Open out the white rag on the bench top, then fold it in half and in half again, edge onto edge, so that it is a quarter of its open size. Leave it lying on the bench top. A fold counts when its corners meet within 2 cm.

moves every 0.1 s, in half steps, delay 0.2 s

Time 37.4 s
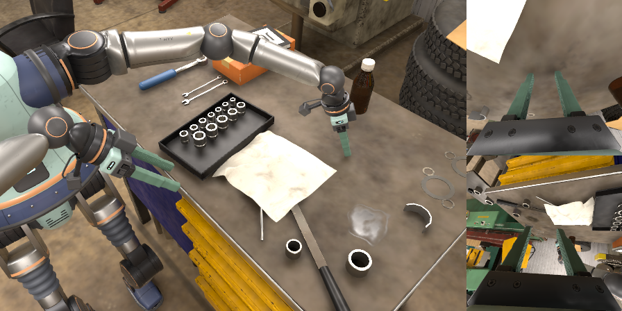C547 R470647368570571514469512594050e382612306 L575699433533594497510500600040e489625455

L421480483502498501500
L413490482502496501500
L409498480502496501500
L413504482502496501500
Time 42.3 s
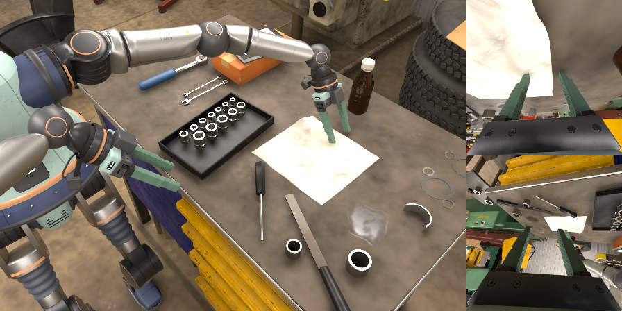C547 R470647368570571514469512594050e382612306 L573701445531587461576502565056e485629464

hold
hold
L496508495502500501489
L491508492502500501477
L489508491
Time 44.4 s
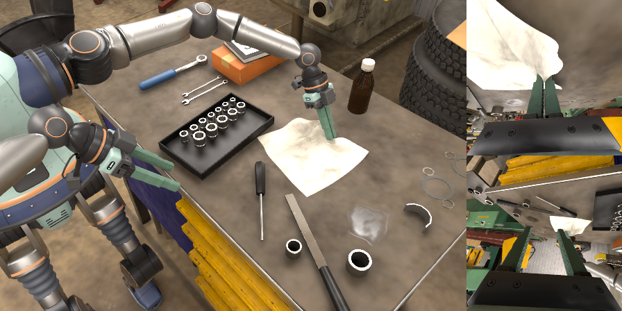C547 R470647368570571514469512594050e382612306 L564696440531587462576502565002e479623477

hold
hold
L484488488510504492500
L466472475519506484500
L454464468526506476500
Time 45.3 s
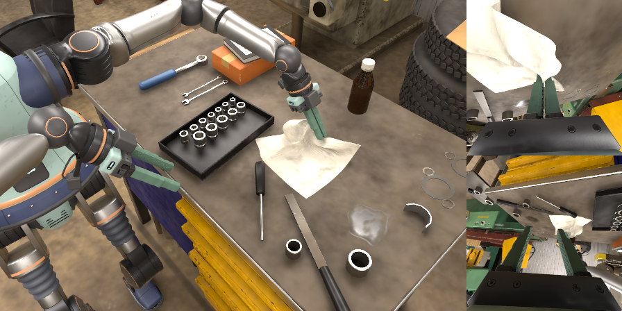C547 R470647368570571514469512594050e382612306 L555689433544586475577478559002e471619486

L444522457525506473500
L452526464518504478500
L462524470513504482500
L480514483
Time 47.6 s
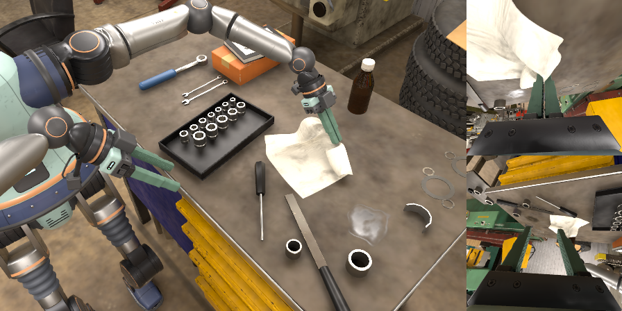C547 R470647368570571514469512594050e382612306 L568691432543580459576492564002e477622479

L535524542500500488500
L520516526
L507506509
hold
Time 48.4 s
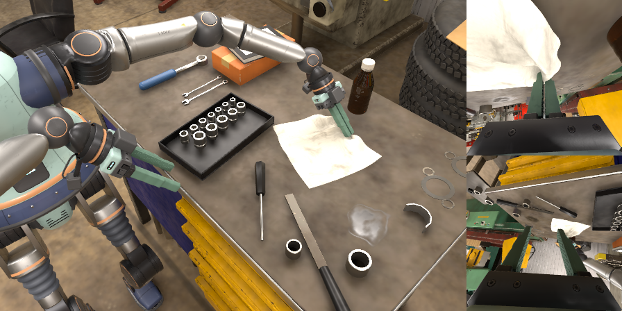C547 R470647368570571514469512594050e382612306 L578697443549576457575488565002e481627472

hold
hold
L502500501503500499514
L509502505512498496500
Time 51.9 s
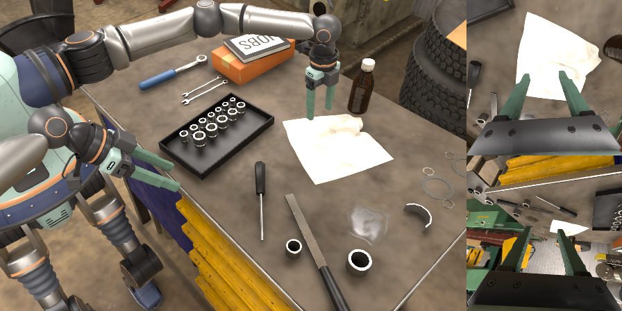C547 R470647368570571514469512594050e382612306 L556678446507600494578498562051e483618469

Re498500499 L545528515495426485500e505500491
L545528515495426485500e509500482
L546528513495426485500e511504478
L542532511495428485500e513510471
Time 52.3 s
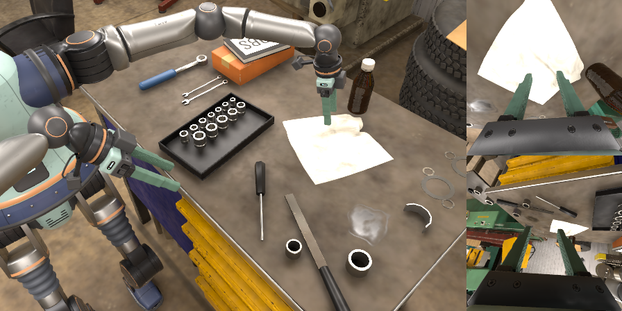C547 R470647368570571514469512594050e382612306 L566684449520598497536496593047e484619468

L538538514496436488500e515512463
L532544512496448491500
L522548506497470493500
L511548502
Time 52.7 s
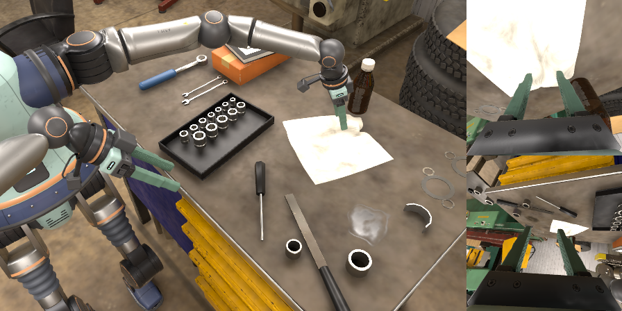C547 R470647368570571514469512594050e382612306 L574692452529596505486499599047e487621461

L503538502
L502526501
L500514500
hold
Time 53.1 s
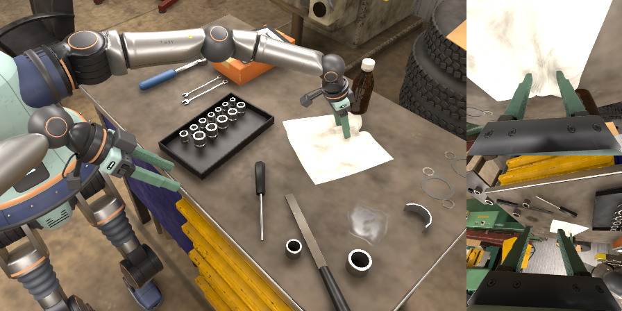C547 R470647368570571514469512594050e382612306 L577700452530595507478500598047e489626454

hold
L500512496501500503512
L503510490501500503524
L503510488
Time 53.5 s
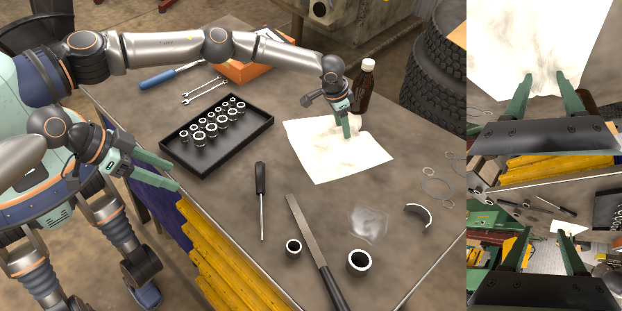C547 R469647368570570514469512594050e382612306 L577700452531595507478500598047e489627453

L501510487500502500520
L501510487
L500510488499498502500
L492512490499490506500
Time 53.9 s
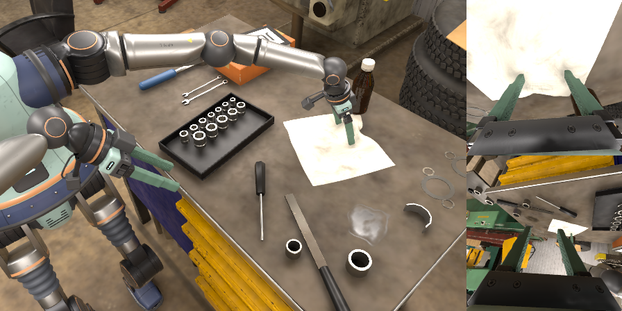C547 R469647368570570514469512594050e382613306 L578700449531595507478500598079e490628451

L479512492497480510500
L469512498496470511500
L464512502495466513500
L462512505495462513500
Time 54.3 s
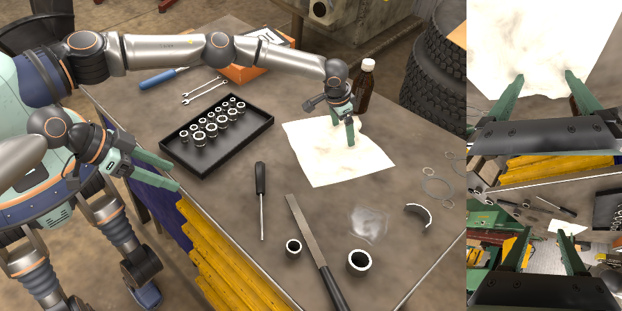C547 R469647367570570514469512594050e382612306 L575700448527596509468500595080e490628449

L463512508493462512500
L465512512493462512500
L466512514494462510500
L467512515492462509500
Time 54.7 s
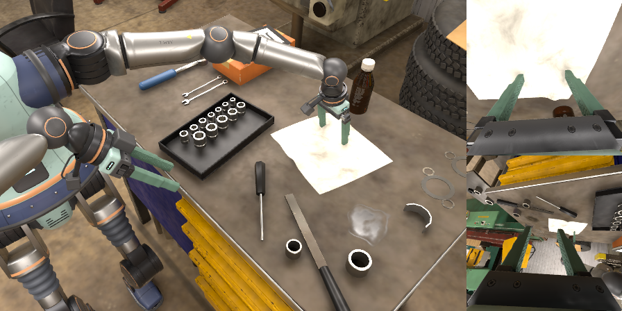C547 R469647367570570514469512594050e382612306 L568701450517598511443500582080e490626452

L468512518493462508500
L469512516494462506500
L473510514494462506500
L476510513494466506500e493492519
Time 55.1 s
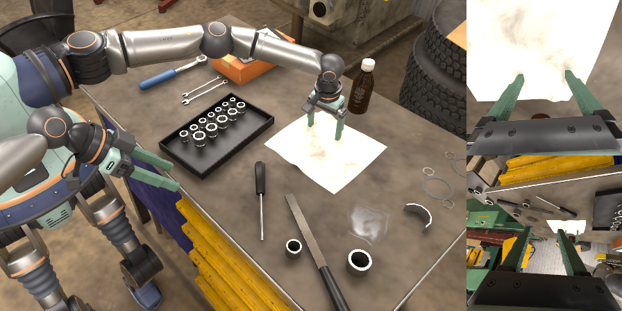C547 R469647367570570514469512594050e382612306 L562701452508599510422500563080e489625456

L479510511495468504500
L482510510496474502500
L487510506499482502500
L492510505499490502500
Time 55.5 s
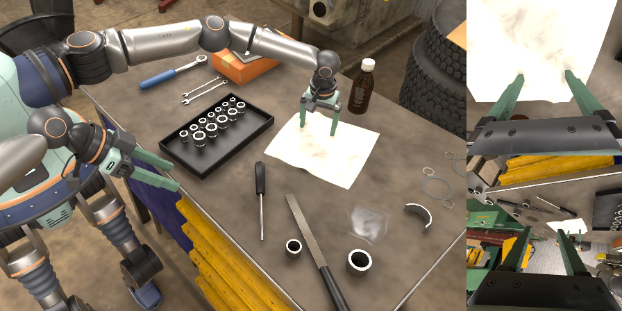C547 R470647367570570514469512594050e382613306 L557701454504600507409500542080e487623460

hold
hold
hold
L499488502
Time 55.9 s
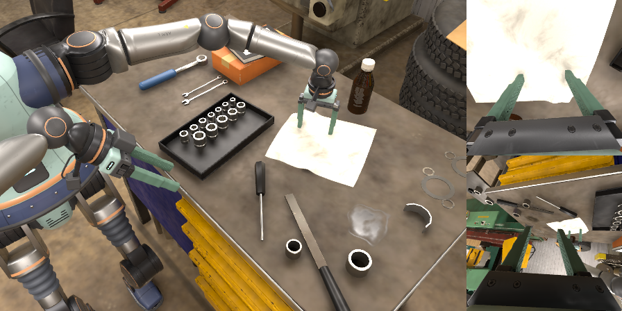C547 R470647367570570514469512594050e382612306 L556701455503600506407500536080e487623462

L502470501500506500490
L509470505500528496476
L513484510501554494500
L515492514502570492500
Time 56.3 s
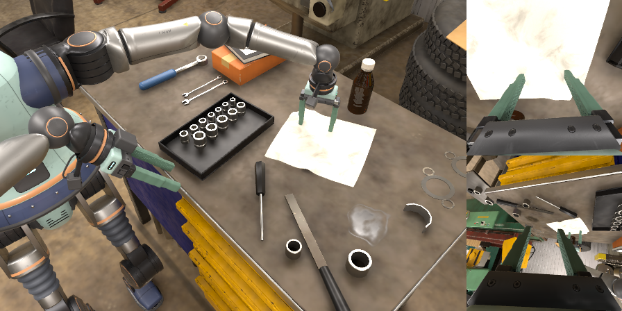C547 R470647368570571514469512594050e382613306 L557697455503600506408501540072e486622463

L517494515502576492500
L519492516501578491500
L519492516501580491500
L519494516502580489500
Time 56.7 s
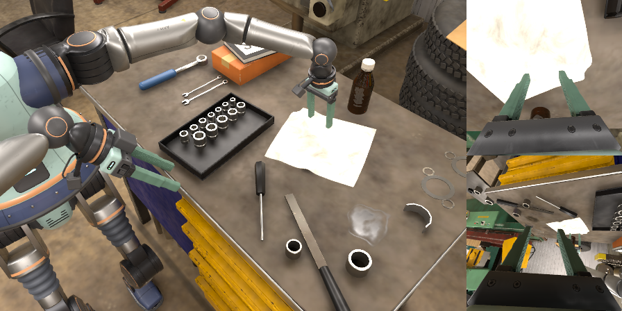C547 R470647368570571514469512594050e382612306 L560695458511599504441504581056e484622467

L519494516503580490500
L517492515502580492500
L518492513502578492500
L516494512501572491500
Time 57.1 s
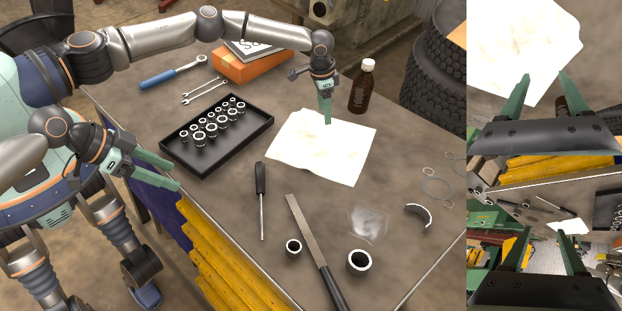C547 R470647368570571514469512594050e382612306 L564694461518598496496504600056e483622470

L513496510501562491500
L508498507501538494500
hold
hold
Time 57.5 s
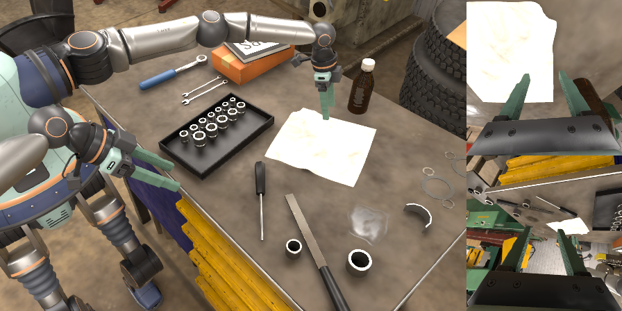C547 R470647368570571514469512594050e382612306 L567693464519597488544502590056e485624466

hold
L502516504
L504532505498498499500
L502536504499498497500
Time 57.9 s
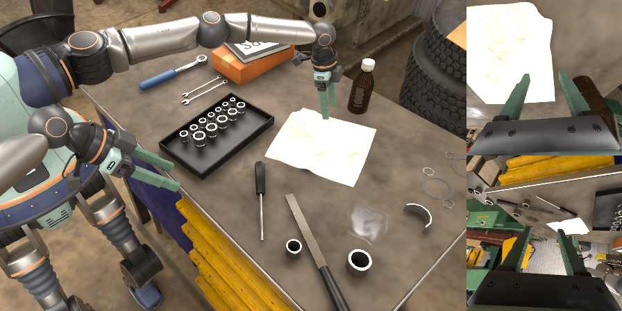C547 R470647368570571514469512594050e382612306 L567693464520597488546502589056e485624466

L502530504
L501524503
L500520500
L500510500498500499500
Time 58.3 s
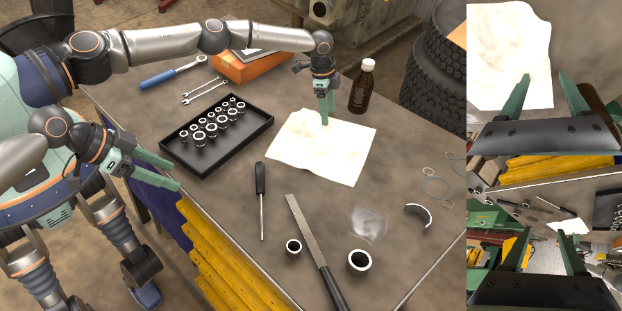C547 R470647368570571514469512594050e382612306 L568700465521597488545502589056e486627463

hold
hold
L500506500502500501500
hold
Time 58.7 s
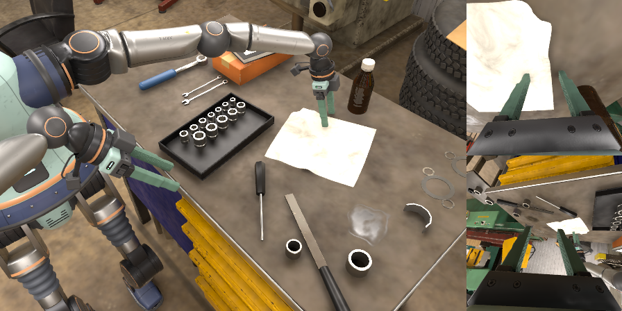C547 R470647368570570514469512594050e382612306 L568701465522597487545502589056e486628463

hold
hold
hold
L498506496500500500489
L495506490500500500478
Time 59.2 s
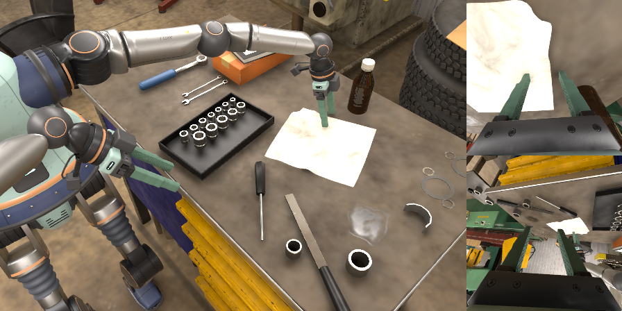C547 R470647368570570514469512594050e382613306 L568701465522597487545501589056e486628463

L494506487
L495506490501500503476
L495506490
L494506487499502502490
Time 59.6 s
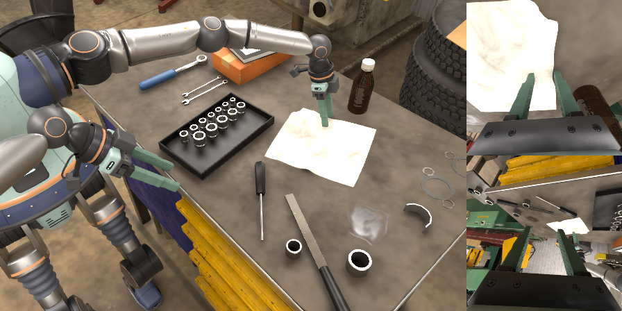C547 R470647368570570514469512594050e382613306 L567701463522597487545502589033e485627466

L494506487497502501490
L494506487499500502491
L496508488500500500494
L496506488
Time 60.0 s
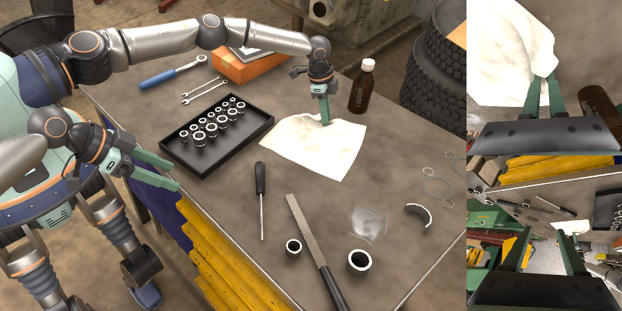C547 R470647368570570514469512594050e382612306 L566701460521597486545503589009e484626467

L495506492
L496502495
L495492492502500501500
L493478489503500499500
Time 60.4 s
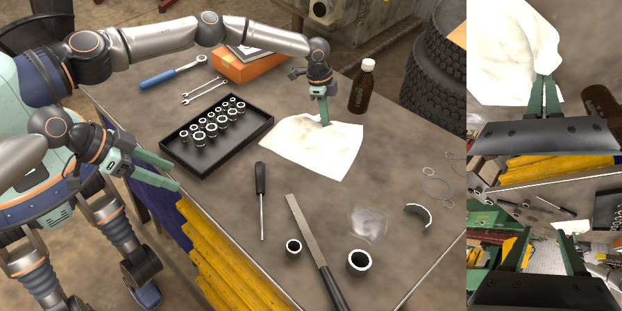C547 R470647368570571514469512594050e382613306 L565701459521597486545503589004e483625469

L494470487503500499495
L495472490503500499500
L497486493
hold
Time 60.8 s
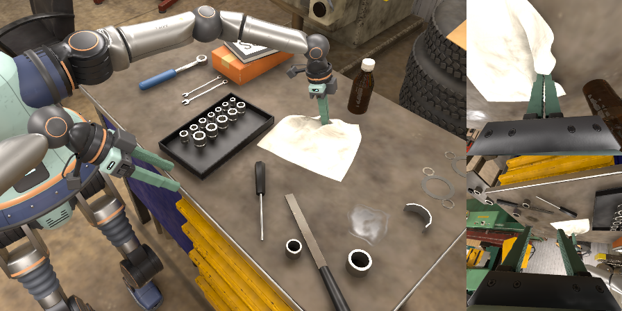C547 R470647368570571514469512594050e382613306 L564696456522597487546502589003e481623472

hold
L500500500
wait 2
R500500500501502498494 L499484495504498505500
R500500500502504497500 L496464488507498509500
R498498499503506495500 L490438478510496515500
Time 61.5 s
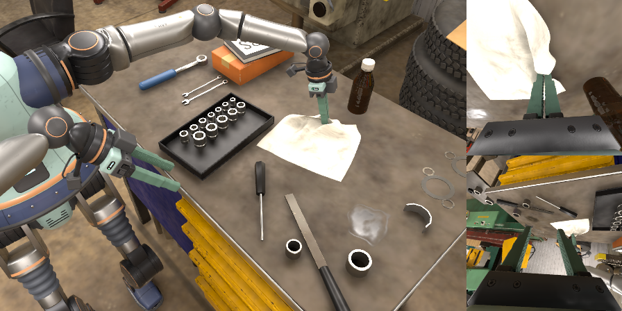C547 R470647368570571514469512594050e382612306 L563695456522597488546501589003e481623473

R498496499504508493500 L487416471514494520500
R498498499505508491500 L484402465515492521500
R499498497504508489500 L480398463514488520500e524464440
R498498499504508489500 L479394462509482512500e515458460
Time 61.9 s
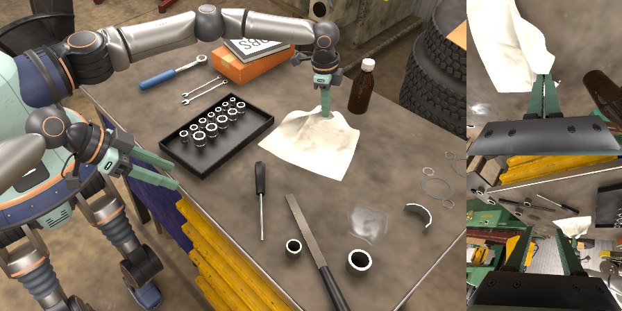C547 R470646368573568512474511596044e381613305 L562682452512599495543499590003e484621468

R498498499505508491500 L477396461505478503500
R500498500505506491500 L472400457501472498500
R500496500503506490500 L471400452497466493500
R498496499503506490500 L466406447495460490500
